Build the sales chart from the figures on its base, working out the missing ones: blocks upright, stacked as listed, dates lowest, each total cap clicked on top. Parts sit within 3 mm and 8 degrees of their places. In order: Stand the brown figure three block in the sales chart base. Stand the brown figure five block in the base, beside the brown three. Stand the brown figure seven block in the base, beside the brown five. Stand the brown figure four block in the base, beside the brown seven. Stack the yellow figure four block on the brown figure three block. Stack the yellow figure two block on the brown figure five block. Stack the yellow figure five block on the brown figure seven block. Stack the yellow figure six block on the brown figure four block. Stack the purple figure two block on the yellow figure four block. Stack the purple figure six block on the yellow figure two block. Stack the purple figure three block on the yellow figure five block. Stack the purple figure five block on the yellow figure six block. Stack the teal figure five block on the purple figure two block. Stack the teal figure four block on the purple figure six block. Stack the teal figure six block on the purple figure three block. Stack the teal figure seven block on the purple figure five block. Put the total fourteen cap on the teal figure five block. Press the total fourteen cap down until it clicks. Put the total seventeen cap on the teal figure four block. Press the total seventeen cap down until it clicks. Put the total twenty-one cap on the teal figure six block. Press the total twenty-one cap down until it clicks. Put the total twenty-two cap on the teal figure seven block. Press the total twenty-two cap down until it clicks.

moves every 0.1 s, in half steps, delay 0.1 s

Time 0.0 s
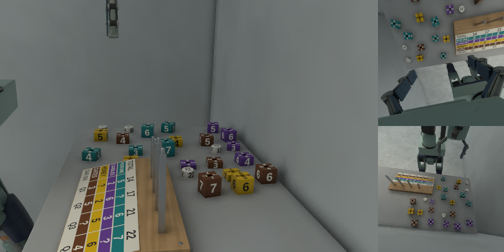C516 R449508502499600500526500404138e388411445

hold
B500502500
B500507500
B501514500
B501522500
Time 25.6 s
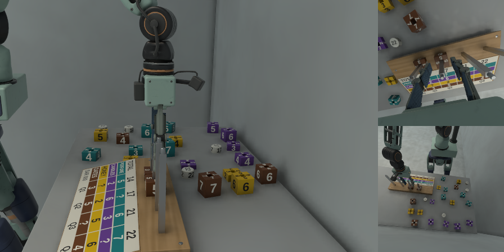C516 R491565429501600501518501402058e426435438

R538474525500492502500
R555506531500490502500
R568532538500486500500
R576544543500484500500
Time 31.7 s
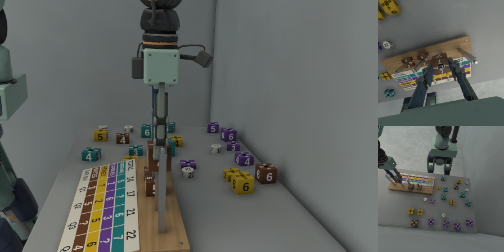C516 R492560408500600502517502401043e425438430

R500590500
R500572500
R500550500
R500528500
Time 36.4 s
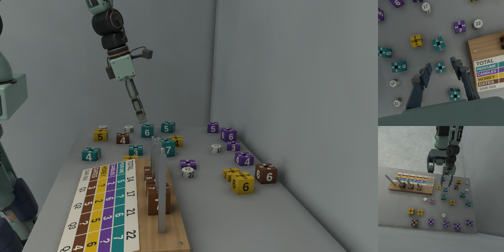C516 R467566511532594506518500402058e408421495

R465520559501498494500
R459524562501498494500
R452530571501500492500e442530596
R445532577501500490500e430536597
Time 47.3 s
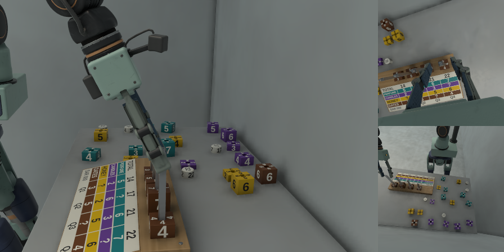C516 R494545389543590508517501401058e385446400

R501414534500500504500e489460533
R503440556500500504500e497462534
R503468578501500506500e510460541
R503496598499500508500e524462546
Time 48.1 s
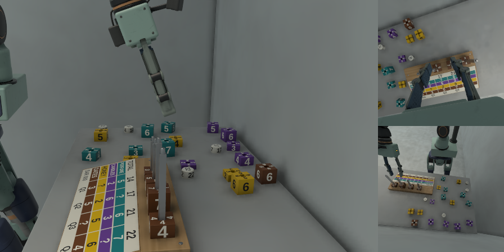C516 R494536420534594507516501401058e390431416

R502536606499500508500
R502536608499500508500e554492539
R504536608499500510500
R504536608501502510500
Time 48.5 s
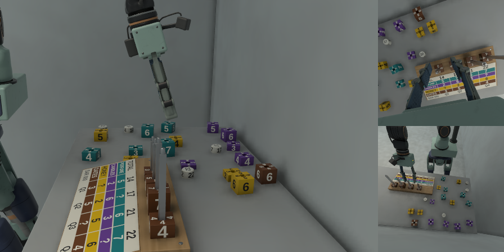C516 R494544444527596505516501401058e402427426

R504536608501502510500
R502534606499500508500
R502536608499500508500e562516543
R504536608499500510500
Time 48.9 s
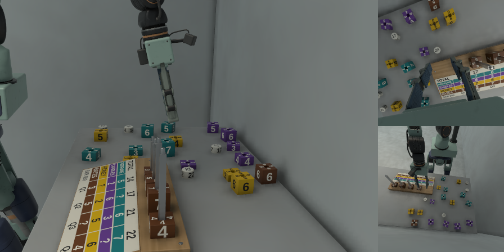C516 R495553470520598504515501401058e418429439

R504536608499500510500
R504536608499500508500
R502536608501500508500
R502536608501500508500e561540553
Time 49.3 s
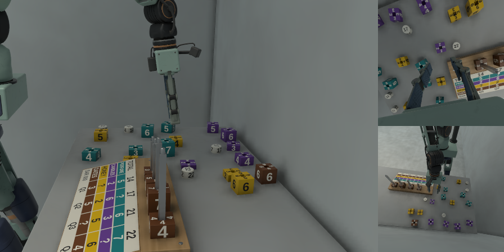C516 R495560491513599503515501401058e429433447

R502536608499502510500e559544555
R502536608499502510500e556548561
R504536606499500508500e550548564
R503534598501500506500e544548562
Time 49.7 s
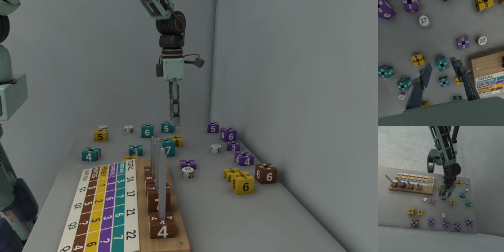C516 R495569517505600501514501401058e445446464

R502532590501500506500e537546557
R501526574501500506500
R501522556500500504500
R501520536500500502500
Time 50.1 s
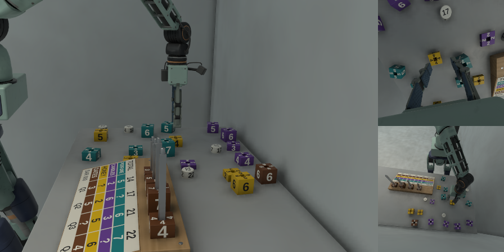C516 R495574532500600501514501401058e451453473

R502518520
R501514508
R500508502
R500504500
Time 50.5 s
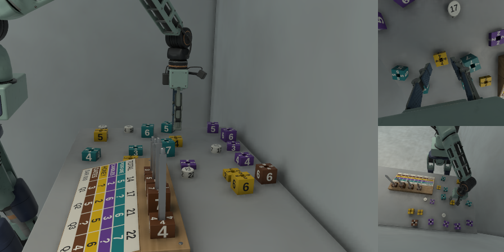C516 R496578536499600501514501401058e453457477

hold
hold
hold
R500504500
R500512500
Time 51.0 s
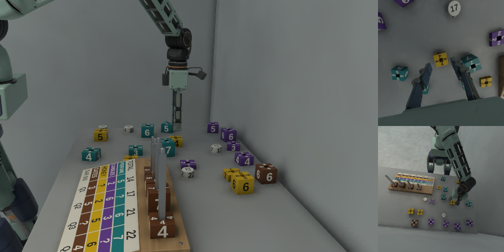C516 R496579536500600501514501401058e453458477

R498532500
R498548500
R500554500
R500548500500500500474
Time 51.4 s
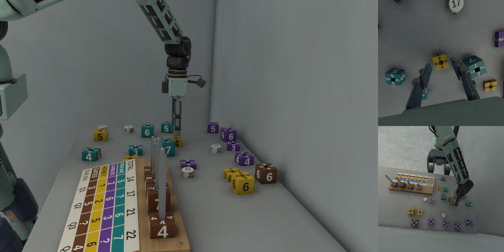C516 R495587536499600501513501401058e455463480

R500534500
R500516498
R500506500
hold
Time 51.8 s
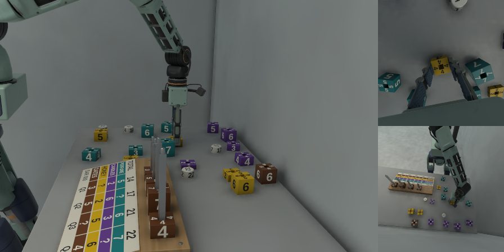C516 R495592536499600501513501401043e456465481

hold
hold
hold
R500500500e501502492
R498492500
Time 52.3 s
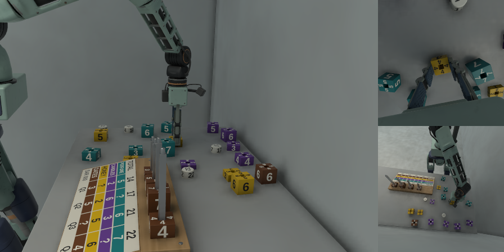C516 R496592536499600501513501401043e456465481

R498474498
R500450496
R499426490
R498408482
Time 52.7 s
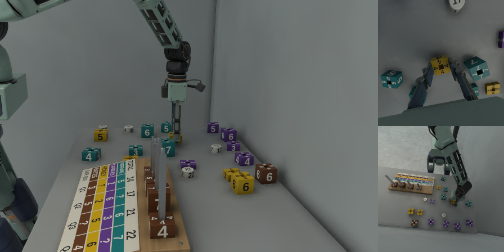C516 R495587536500600501513501401043e455462479

R495402466e468442457
R494406450
R492418430
R488436415
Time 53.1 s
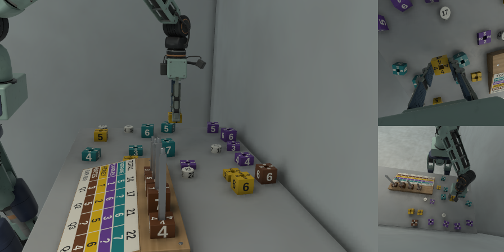C516 R494564527500600501514501401043e445445467

R487456401500498502500
R488470393
R488480389e458474436
R486484391e458478438
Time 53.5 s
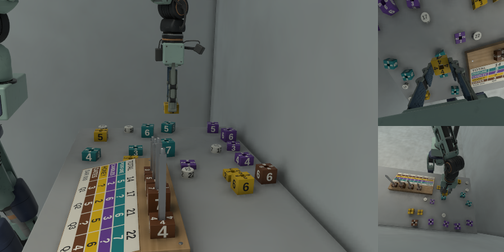C516 R492556508500600502515502401043e437438457

R486484387498498502500e455480442
R486484389e453480448
R486484389e453482452
R488484389498498500500e454484454
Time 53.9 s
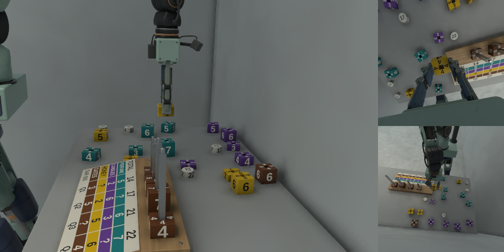C516 R489552484500600502515502401043e427433444

R486488393e456490458
R486492395e460494461
R488500407e469500465
R491510422
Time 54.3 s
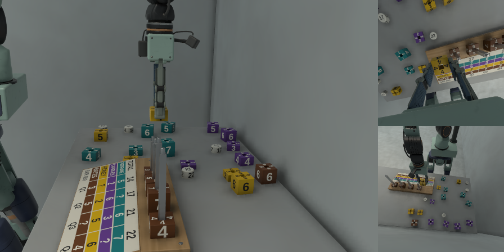C516 R486549458500600502516502401043e416431432

R495520448
R497522470500498500500
R499518486
R500510496
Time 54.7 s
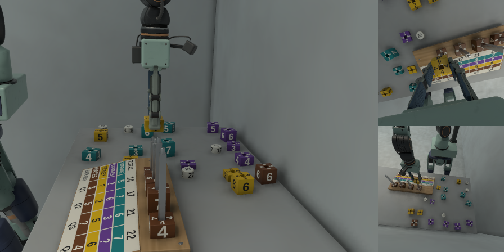C516 R485553448500600502517502402043e415433428

R500504500
hold
hold
hold
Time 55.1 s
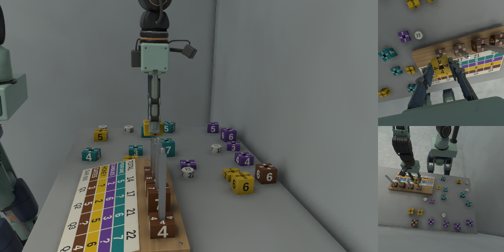C516 R485554448500600502517502402043e416433428

R500502500
R500508500
R500520502
R500532502
R500546500
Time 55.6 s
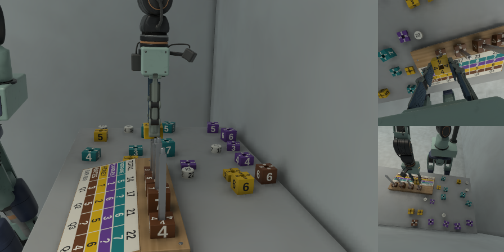C516 R485558448499600502517502402043e418435428

R500558500
R500566500
R500568500498500498500e533532491
R500554500e528528493
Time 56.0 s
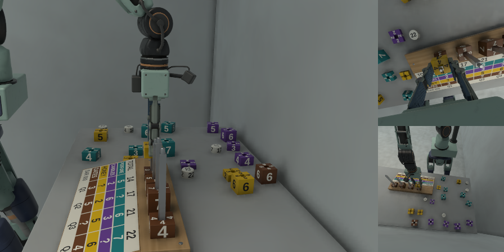C516 R485570448499600502517502401043e423439426

R500540500
R500522500
R500512500
hold
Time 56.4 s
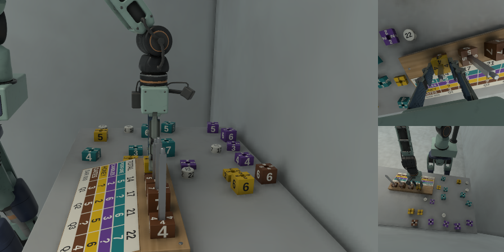C516 R485578448500600501517501401043e428444425

hold
R500502500500500500515
hold
hold
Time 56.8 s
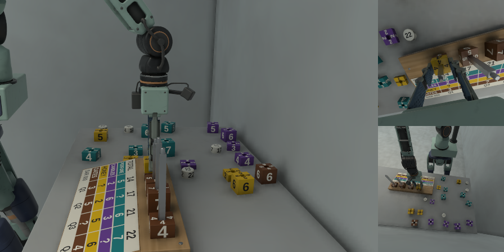C516 R485578448500600501517501401049e428444425

hold
R500496498
R500494498
R500482500
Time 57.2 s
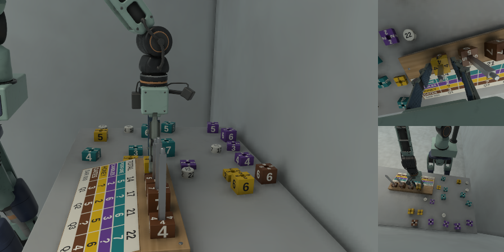C516 R485577448500600501517501401058e428444425

R500464502
R498440502
R496418504
R495404509e451456514
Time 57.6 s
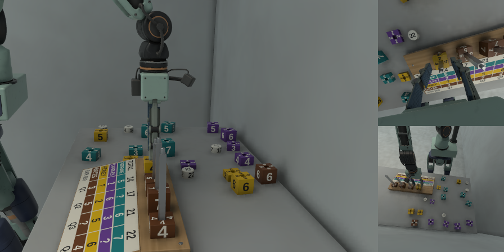C516 R485568448500600501517501401058e424440426

R493400513e451456516
R490412519500502502500e458460522
R487436529
R482468542
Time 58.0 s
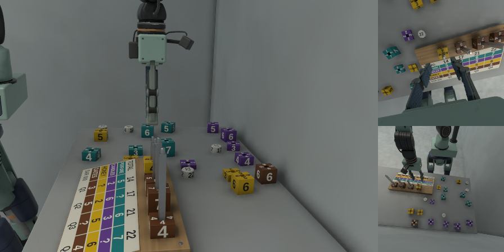C516 R483547452500600501516501401058e412428432

R476498550
R473526561500502500500
R466548573
R463558582500502500500
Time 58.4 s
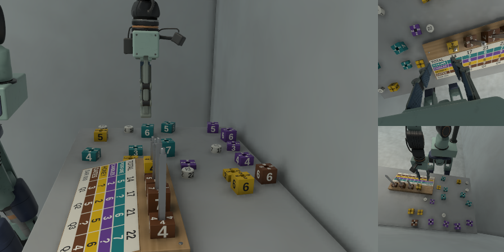C516 R477551465500600500515500401058e413426438

R461560584502504500500e537510527
R459562584e543514530
R461562580500502500500e548516538
R466562571500502500500e548520542
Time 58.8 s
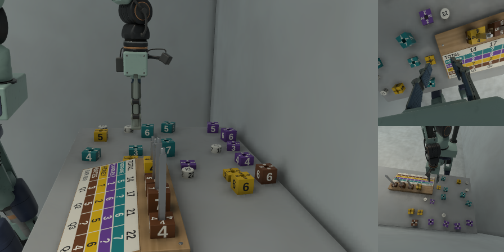C516 R468564483500600500513500401058e422429446

R473560557e548522540
R481554538e541522532
R490542521e532520523
R497528508e521514512
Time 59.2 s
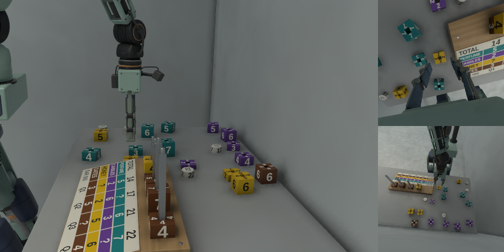C516 R464575492500600500513500401058e430432452

R500516502e510508505
R500506500e504504502
hold
hold
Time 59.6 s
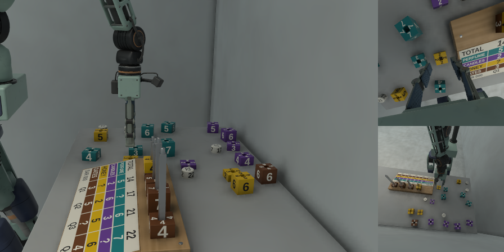C516 R463578492500600500513500401058e433435454

hold
R500506500
R500514500500502500500
R500532500
R500548500
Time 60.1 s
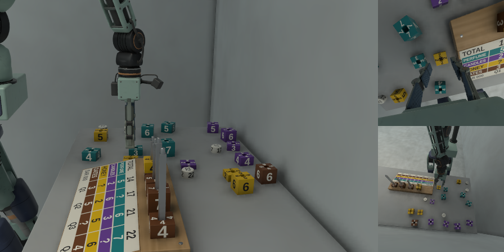C516 R464580492500600501512501401058e434435455

R500556500
R500552500500500500474
R500534500
R500516500
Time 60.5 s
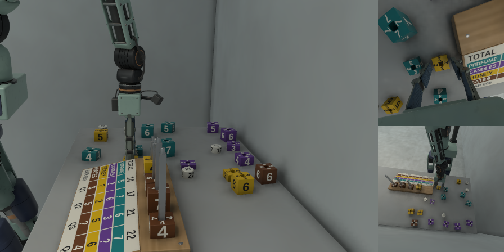C516 R463592493499600501512501401051e442443460

hold
R500502500
hold
hold
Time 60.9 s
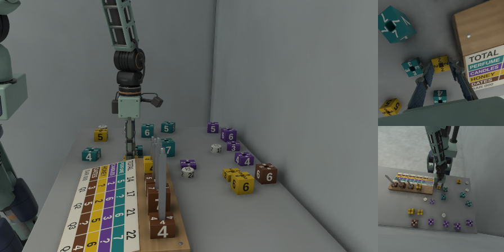C516 R463593492499600500512501401043e443443460

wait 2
R500498500
R500492500
R500472500
R500450498
R501424494
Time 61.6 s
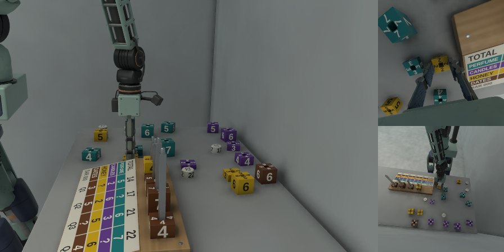C516 R463588492500600500512500401043e439439458

R503406490e436452454
R505396484e425450453
R508394473e420452461
R515400461e423460467
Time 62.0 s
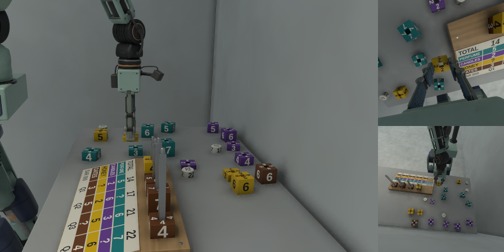C516 R464571490500600500512500401043e427430452

R521410444e431470468
R527436425500498502500
R534456411
R539470400500498500500
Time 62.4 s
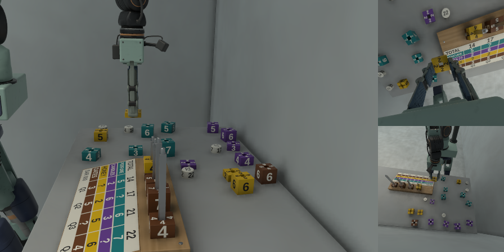C516 R469551476500600501513501401043e411423443

R541478394500498500500e488514453
R541484394498498500500e496520452
R541484394498498500500e498520456
R539484396498496500500e500520458
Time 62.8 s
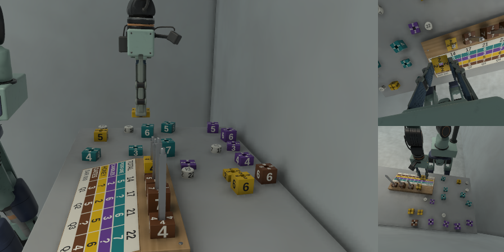C516 R477547457499600502514502401043e409426435

R539488398e502524460
R534500411e509528463
R528510427498498498500
R518520452
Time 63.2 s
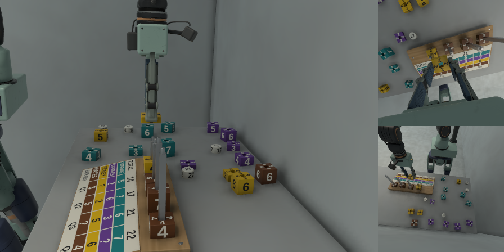C516 R486545434499600501516502401043e410433424

R512524473
R505518488
R502510496500500500500
hold
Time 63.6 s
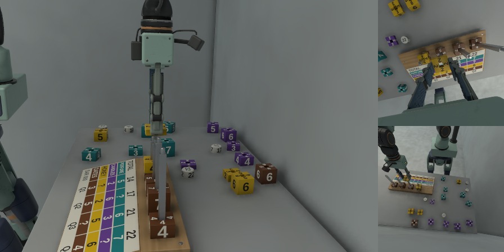C516 R489549428500600501517501401043e412436422

hold
hold
R500504500
R500510500
R500522502
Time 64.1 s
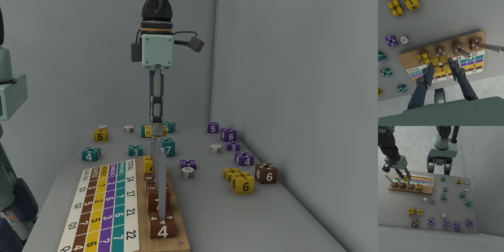C516 R489549428500600501517501401043e412436422

R500534502
R500550500
R500562500
R500570500e526534482
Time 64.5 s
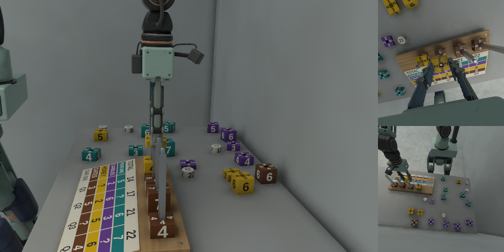C516 R489557428499600501517501401043e415439420

R500572502
R500562500
R500546500
R500524500
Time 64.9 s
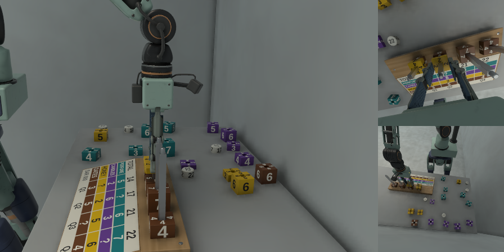C516 R489573428499600501517501401043e422447417

R500510500
hold
hold
R500502500500500500515
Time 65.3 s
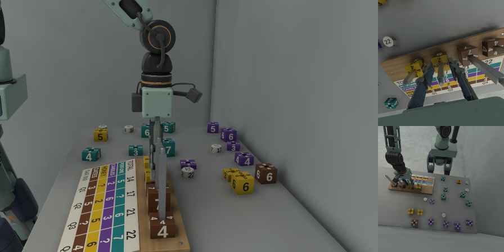C516 R489575428500600501517501401043e423447417

hold
hold
hold
R500498500
